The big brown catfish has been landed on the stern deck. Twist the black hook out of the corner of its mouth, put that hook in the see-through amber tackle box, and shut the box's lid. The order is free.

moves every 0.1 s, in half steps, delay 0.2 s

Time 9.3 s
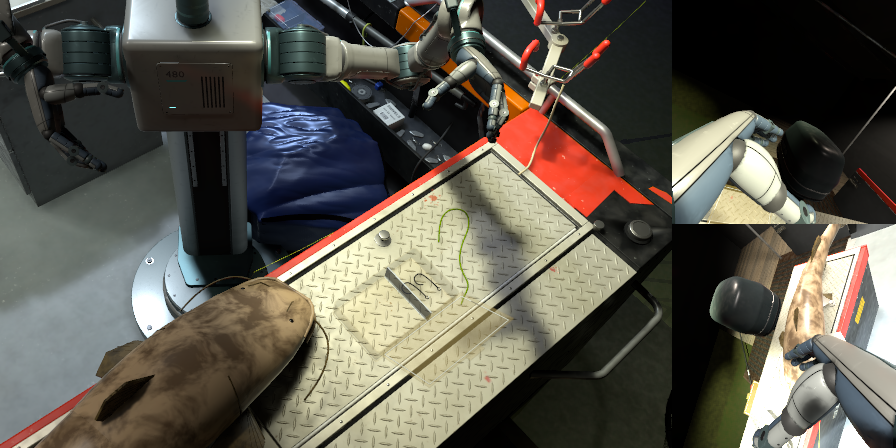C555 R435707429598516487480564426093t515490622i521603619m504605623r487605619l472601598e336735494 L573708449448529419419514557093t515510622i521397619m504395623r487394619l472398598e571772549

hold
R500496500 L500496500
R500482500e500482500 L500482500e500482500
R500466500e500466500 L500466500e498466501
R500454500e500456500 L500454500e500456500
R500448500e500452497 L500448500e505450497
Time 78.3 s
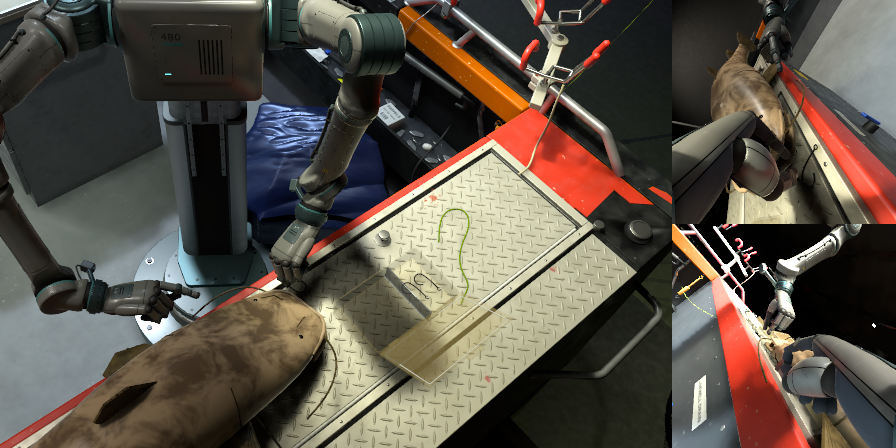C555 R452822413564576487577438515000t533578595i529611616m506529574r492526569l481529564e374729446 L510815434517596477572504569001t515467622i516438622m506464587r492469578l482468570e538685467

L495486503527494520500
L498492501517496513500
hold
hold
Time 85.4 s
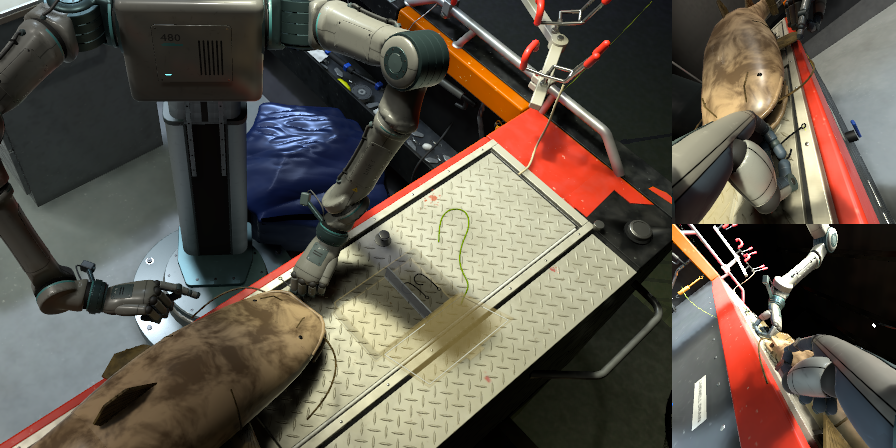C555 R452822413564576487577438515000t533578595i529611616m506529574r492526569l481529564e374729446 L518828436500600499551500586000t518462603i520446602m506464586r491469578l482468570e554699470

Lm500502496r500501496l502501496
L500502500t500497499m500502496r500501496l501501496
Lt500497499i500503499m500501496r500501496
Lm500501496r500501496l501500497
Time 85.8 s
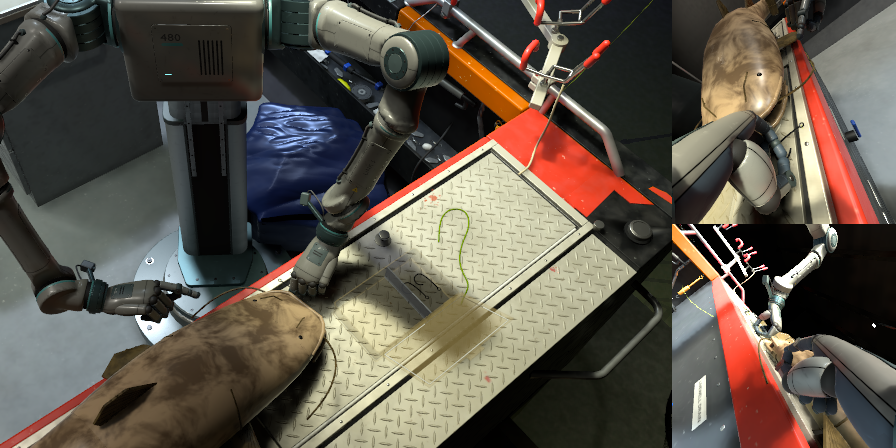C555 R452822413564576487577438515000t533578595i529611616m506529574r492526569l481529564e374729446 L518828436500600499551501586000t518460603i520447602m506467580r492470573l483469564e554699470

Lt500497499m501501496r500501496l501500497
Lm501501496r500501496
L500498500t501496499m500500497r500500496l500500498
L502492499
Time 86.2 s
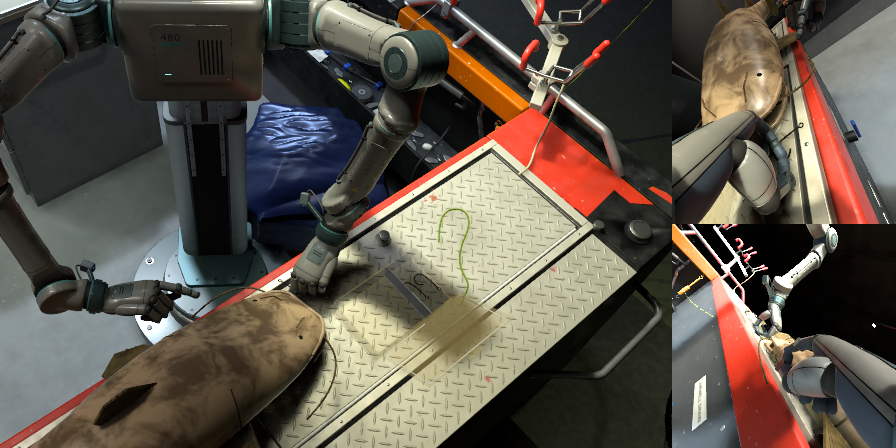C555 R452822413564576487577438515000t533578595i529611616m506529574r492526569l481529564e374729446 L517828436500600499551501586000t517460603i520448602m507468576r492472569l484469560e554699470

L502486499i501503498m500500498
L500482500
L498482501t500496498r500499498
L500482500
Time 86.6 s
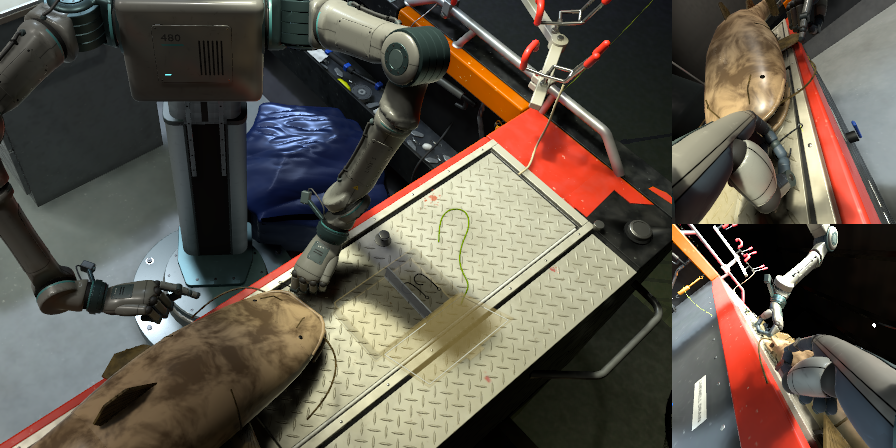C555 R452822413564576487577438515000t533578595i529611616m506529574r492526569l481529564e374729446 L518825436500600499551501586000t518460604i520448603m507468573r492471567l483469559e554696472

L500486500
L500492500t500497498i500502498m500499501l501500501
Li500502499m500499502r499500500l501500503
Lt500498499m500499504r499500502l500500504
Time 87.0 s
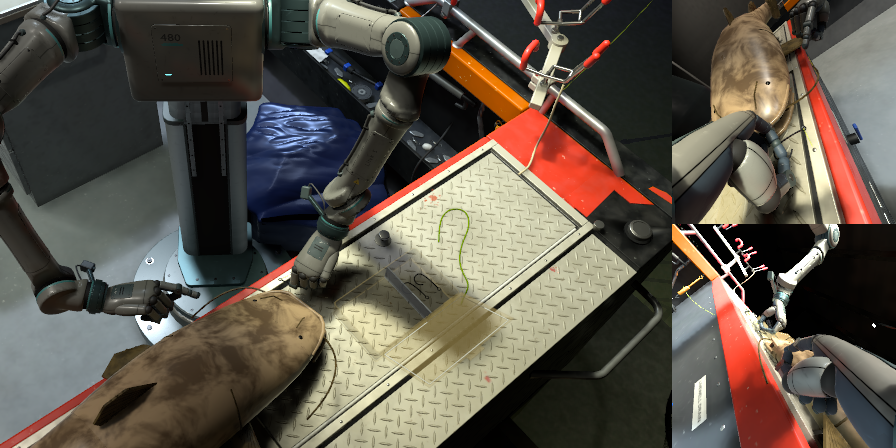C555 R452822413564576487577438515000t533578595i529611616m506529574r492526569l481529564e374729446 L518822436500600499551501586000t518460604i520448602m507468573r492471566l483469559e554694473

hold
L503492500r500500501l500499503
L504474502500502500500m500500502
L506456505
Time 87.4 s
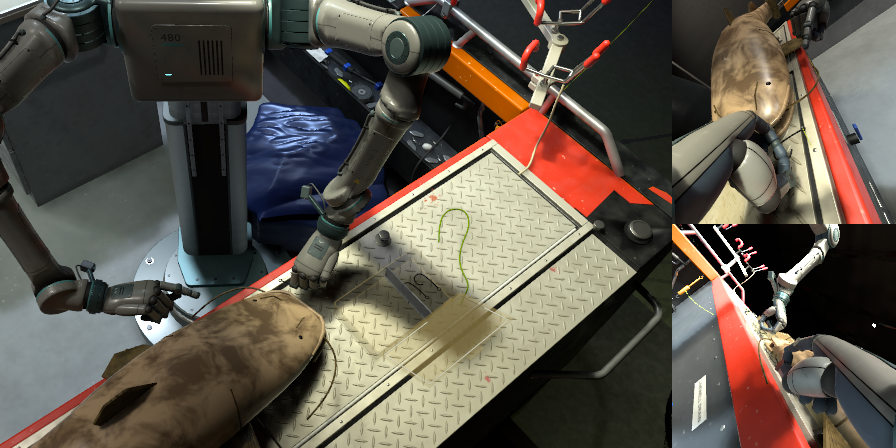C555 R452822413564576487577438515000t533578595i529611616m506529574r492526569l481529564e374729446 L518821436500600499552501586000t518460604i520447603m507467577r492471570l482469562e554693474

L509444506500504500500l501500502
L515438504500506500500
L526440499499508498500
L541448488499510498500
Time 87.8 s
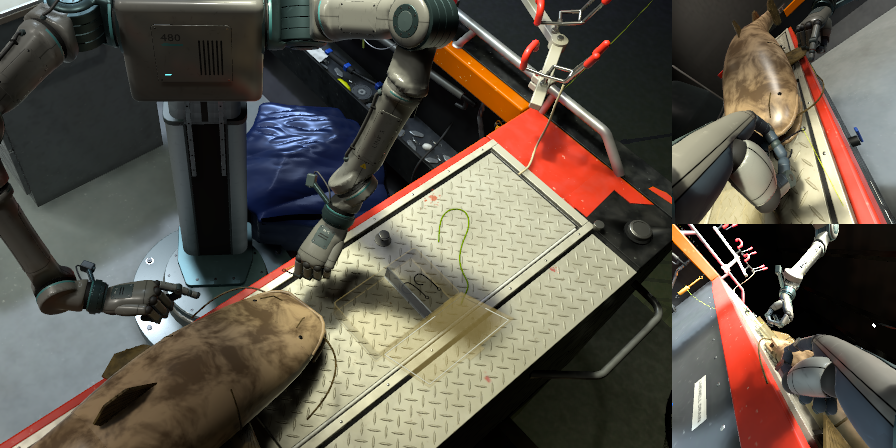C555 R452822413564576487577438515000t533578595i529611616m506529574r492526569l481529564e374729446 L520810437500600499554501584000t518460604i520447603m507467578r492471570l483469563e558685485

L559468475500510497500t500497498i500503498l501500500
L571484469500510497500m500500499r500500498
L576496465499512498500m500500498r500500497l501500499
L574500462499514498500t501496498m500500497
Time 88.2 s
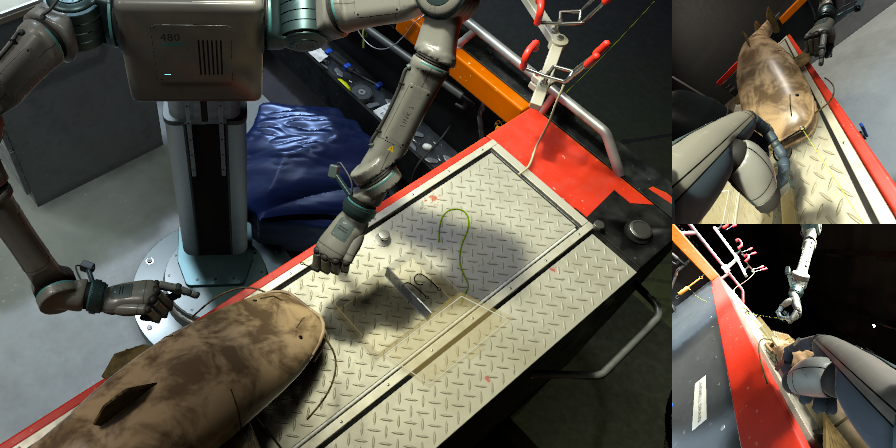C555 R452822413564576487577438515000t533578595i529611616m506529574r492526569l481529564e374729446 L532802432502600498560501580000t518460604i520448603m507467578r492471570l483469563e574695507

L569500463500514497500m500500497r500500497l501500498
L568504464500512497500m500500497r500500497
L567514467499510498500r499500497
L554526476499508498500r499500497l501500499
